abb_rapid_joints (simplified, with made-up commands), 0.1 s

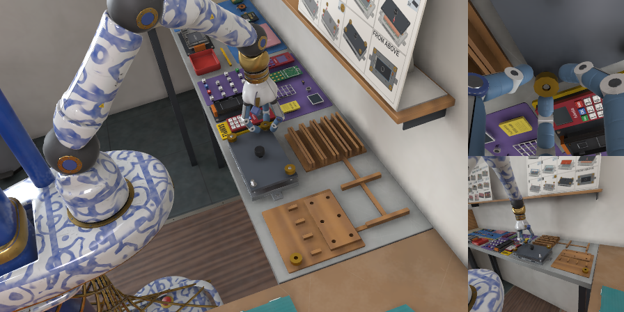R joints 13 35 27 105 -23 46 -94, 513 61 906, 0 -1 -100, -50 87 -1, 32, tips 0 -24 146, 21 12 146, -21 12 147. Torso joints 541. Base. Camera 189 -841 1695, 18 72 -68, 91 -38 -17
MoveAbsJ [13.2,34.7,27.4,105.0,-22.6,45.6,-93.7], v10, fine, tool0;
g_MoveTo 31.5;
Set_thumb [0.0,-23.6,146.1];
Set_index [20.5,11.8,146.3];
Set_middle [-21.1,11.6,146.5];
Set_torso [541.4];
Set_base [0.0,0.0,0.0];

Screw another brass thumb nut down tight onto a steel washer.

MoveAbsJ [18.6,36.4,34.6,105.4,-28.6,46.6,-119.0], v300, fine, tool0;
g_MoveTo 31.6;
Set_thumb [0.0,-23.7,146.1];
Set_index [20.2,11.9,146.2];
Set_middle [-20.5,11.0,146.5];
